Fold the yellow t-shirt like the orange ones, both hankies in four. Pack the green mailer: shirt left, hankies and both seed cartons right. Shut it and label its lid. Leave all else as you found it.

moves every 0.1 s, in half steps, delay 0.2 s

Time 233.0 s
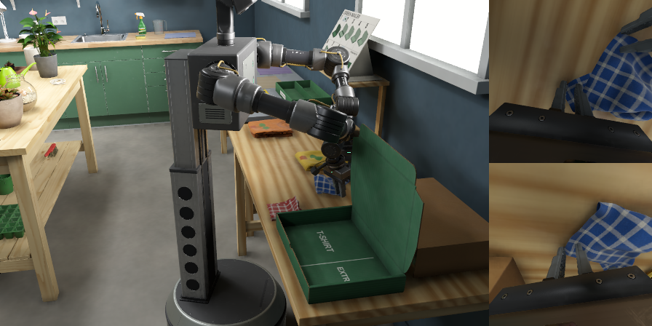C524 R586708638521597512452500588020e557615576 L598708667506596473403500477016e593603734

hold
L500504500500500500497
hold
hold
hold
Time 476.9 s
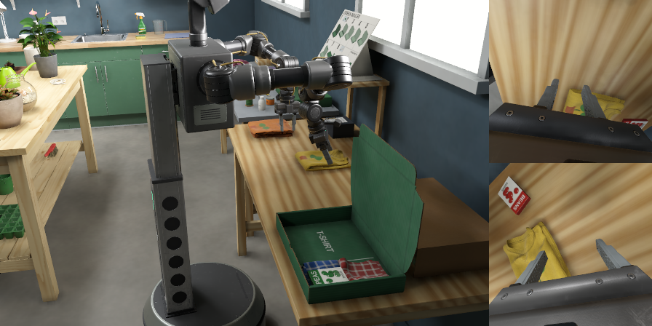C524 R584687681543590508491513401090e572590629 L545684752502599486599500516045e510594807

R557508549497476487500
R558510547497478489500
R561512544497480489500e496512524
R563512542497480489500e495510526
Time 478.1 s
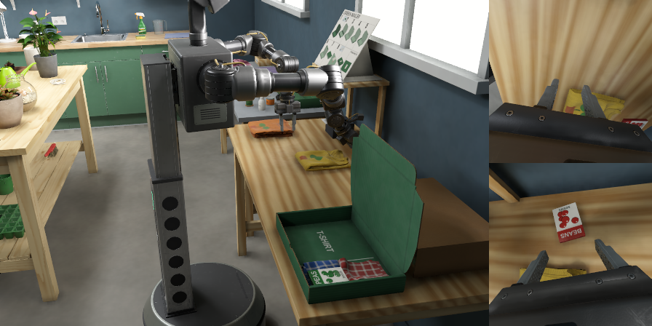C524 R619694707556580522536501407090e568601643 L545684752502599486599500516045e510594807

R509502507
hold
hold
hold
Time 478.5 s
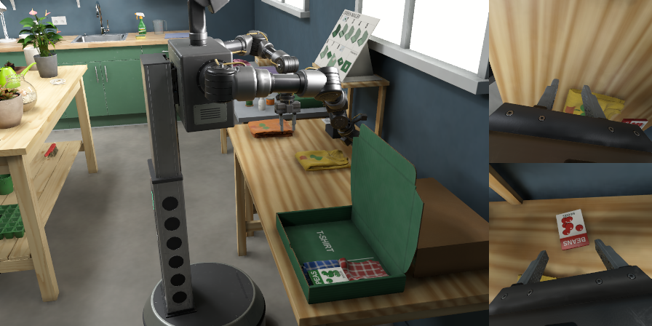C524 R622694710557579524539500408090e567603645 L545684752502599486599500516045e510594807

hold
R502502501
R506504502e500510494
R512508503e498522499
R518510503e496522499
R521512506
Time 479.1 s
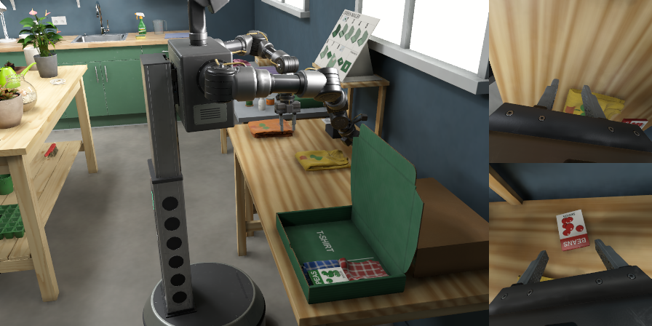C524 R623695710557579524539500408090e567605644 L545684752502599486599500516045e510594807

R523516506
R525518507500498500500
R527516507
R526516505
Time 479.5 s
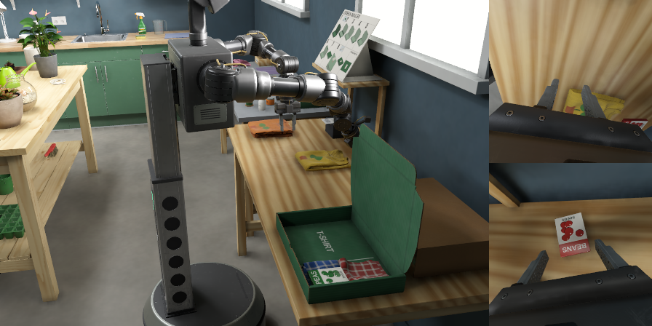C524 R627698711556579524539500408090e566608646 L545684752502599486599500516045e510594807

R525516507
R523520506
R519522507
R515522504
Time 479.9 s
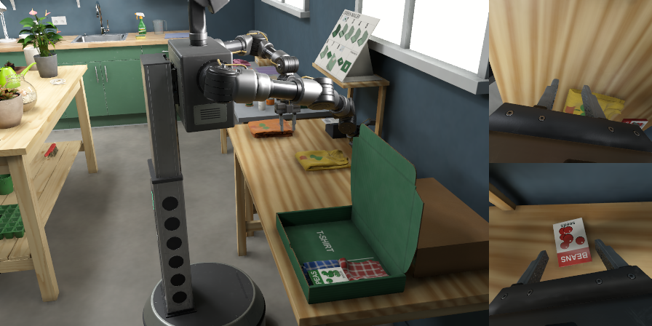C524 R633702712556579524540500408090e562616653 L545684752502599486599500516045e510594807

R511518505
R508514502
R506510502
hold
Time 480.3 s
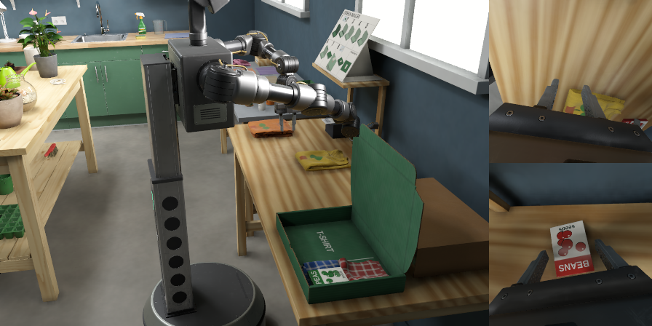C524 R636706713556579524540500408090e557622658 L545684752502599486599500516045e510594807

hold
R500500500
hold
hold
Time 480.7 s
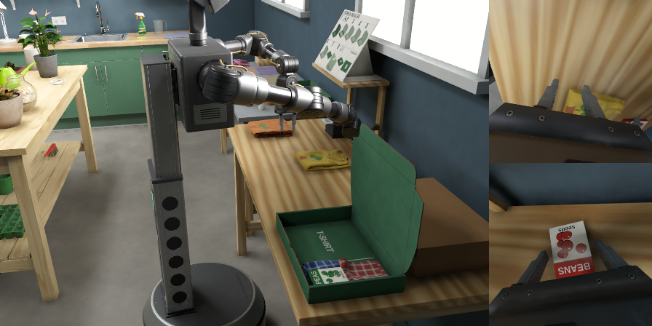C524 R637707714556579524540500408090e556623660 L545684752502599486599500516045e510594807

R500500500500500500495
hold
hold
R498498499500500500495
hold
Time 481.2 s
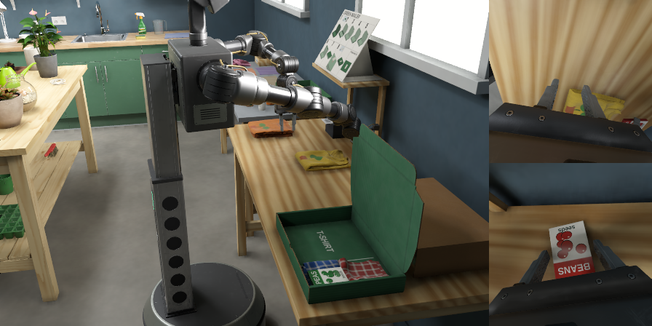C524 R637707714556579524540500408085e555624660 L545684752502599486599500516045e510594807

hold
hold
R500500500500500500495
hold
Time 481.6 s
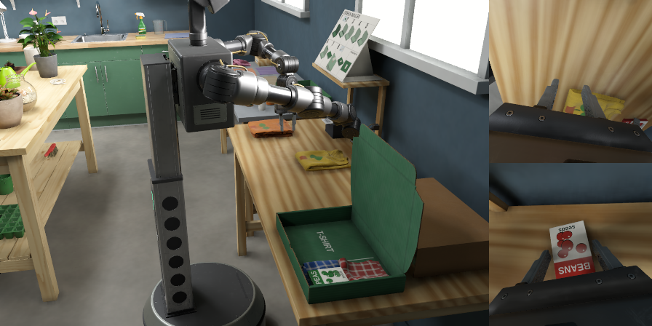C524 R637707714556579524540500408080e556623660 L545684752502599486599500516045e510594807

R500500500500500500495
hold
R500500500500500500497
hold
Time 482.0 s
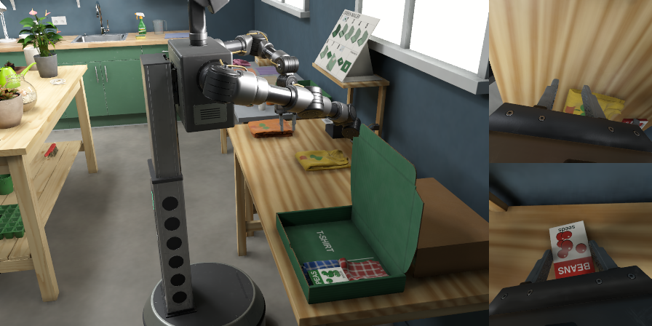C524 R637707714556579524540500408069e556623660 L545684752502599486599500516045e510594807

R500500500500500500495
hold
hold
R500500500500500500505
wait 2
R498494499
R494486498
R493476496
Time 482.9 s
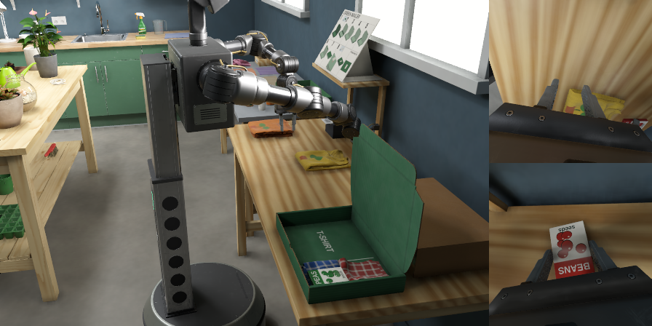C524 R637707714556579524540500408068e556623660 L545684752502599486599500516045e510594807

R489468495e530462459
R483460493
R477454492
R465456484500504506500
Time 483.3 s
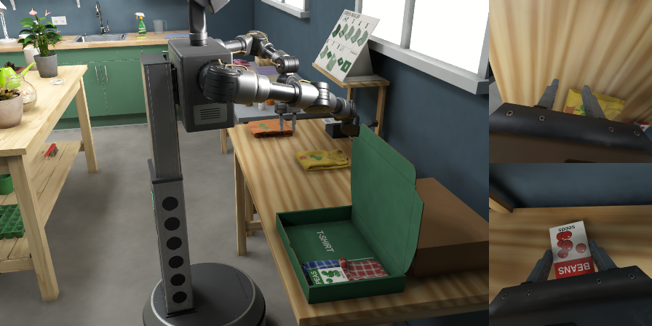C524 R634701713556579524540500408068e562615652 L545684752502599486599500516045e510594807

R451462474499510512500
R442468469496514513500
R438472468496514513500
R438476468496514515500
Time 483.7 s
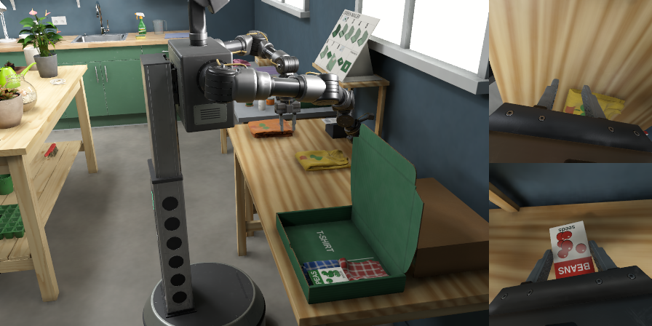C524 R625692708553582520534501406068e568606643 L545684752502599486599500516045e510594807

R437476466496514515500
R437478464496516515500
R438480462496516515500
R440482461496514515500
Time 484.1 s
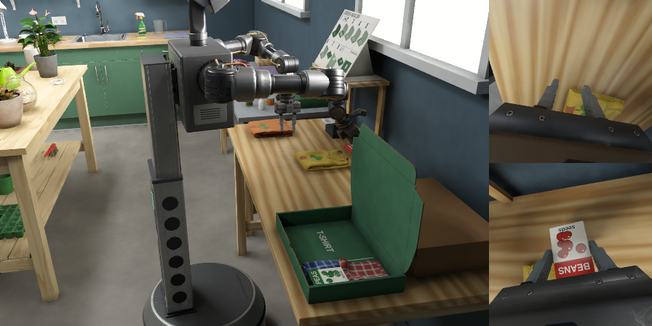C524 R612687702547587514525502403068e570600637 L545684752502599486599500516045e510594807

R439484458496514515500
R439488456496516513500e506482479
R442490453499516512500e505480474
R445492452501516511500e506474472 Le501498498
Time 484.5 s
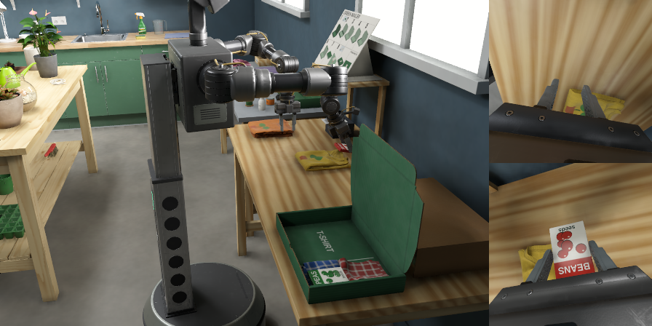C524 R600683693539592508515502401068e571597632 L545684752502599486599500516045e510594807

R444494449503518511500e505472468
R444498447504518509500e504466472
R449500444502518509500e502470469
R450504442502518509500e503486468
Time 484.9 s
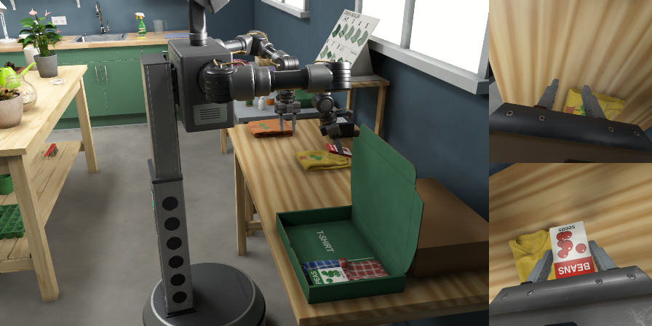C524 R589682683534594506503505400068e572591625 L545684752502599486599500516045e510594807

R450506442502518509500e503504459
R451504443504516507500e503514451
R454504442504516507500
R454504442504516509500
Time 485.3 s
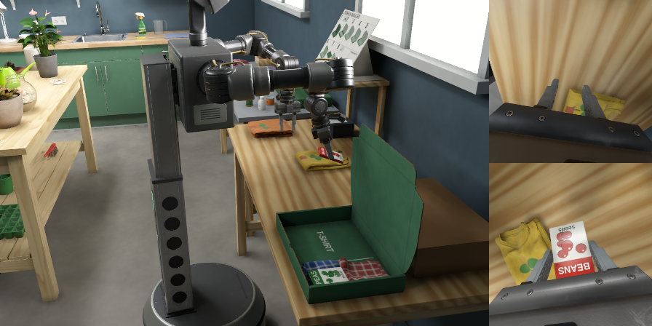C524 R580682673531595504492506401068e573589620 L545684752502599486599500516045e510594807

R453504444504516509500
R455504444502516507500
R458504441502516507500
R461502437502518507500
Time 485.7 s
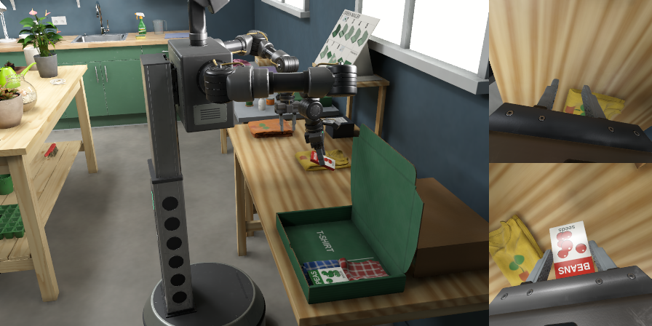C524 R569683660525597504479509403068e572591607 L545684752502599486599500516045e510594807

R464502436504518507500
R468502435503514505500
R473502434503510505500
R475502433501506502500
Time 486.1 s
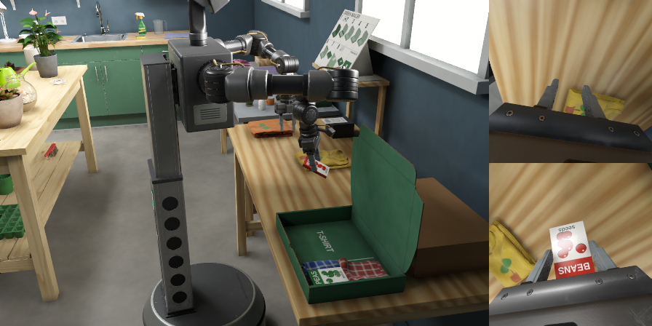C524 R562684647522598503467511406068e571592595 L545684752502599486599500516045e510594807

R479502432500506500500
R482500431501504498500e477496432
R486500430501504498500
R491500429501504498500
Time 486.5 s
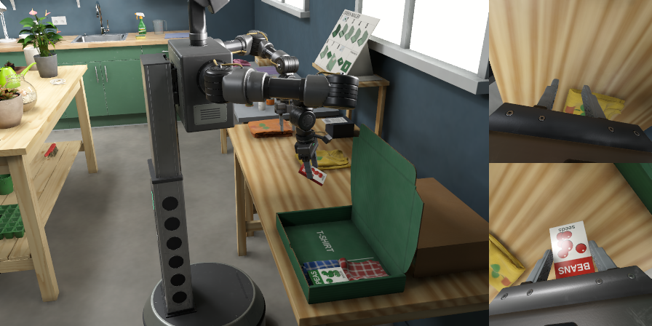C524 R557684633521598503463511408068e566593581 L545684752502599486599500516045e510594807

R493500428500504500500
R495500428501504498500
R497500429501504498500
R499500429501504498500
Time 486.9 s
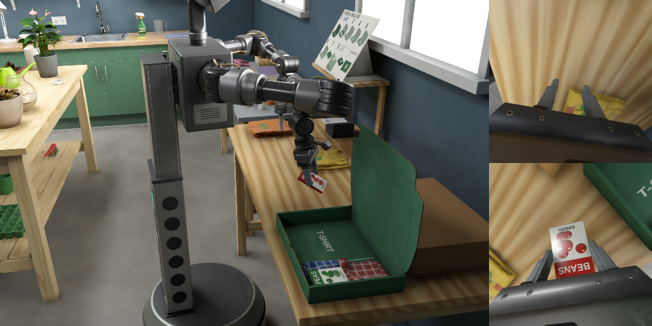C524 R556684618523597503461512409068e557594562 L545684752502599486599500516045e510594807

R501500428
R504500426501500498500
R508500427499498496500
R509498430498492491500
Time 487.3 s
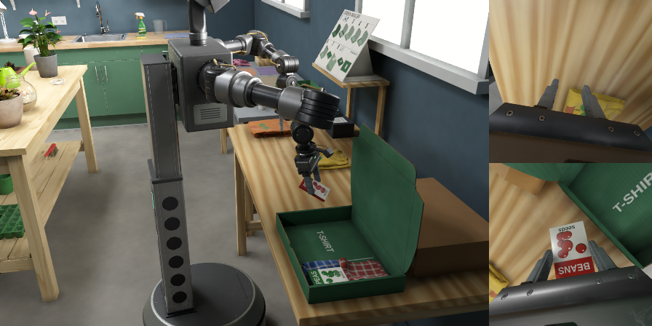C524 R556684603523597503459513410068e541595544 L545684752502599486599500516045e510594807

R511498430497488489500
R512500428497486489500
R513500429497486489500
R517500430495486488500
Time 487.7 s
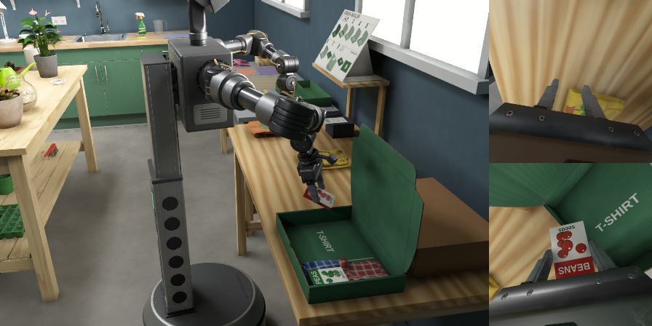C524 R558684588529595504467514407068e522596530 L545684752502599486599500516045e510593807

R519500431495486488500
R519500431496486491500
R519498431496486491500e421506478
R519498431495486488500
